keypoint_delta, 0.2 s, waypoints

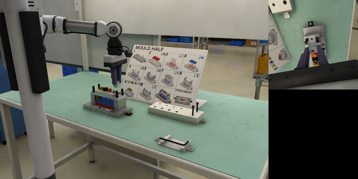R -84 302 1087, 1 100 1, -53 1 -85, 23. Base. Camera 452, -1 30 95, 100 2 0

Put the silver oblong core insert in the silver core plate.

R484508517494499489505499512 B501500500
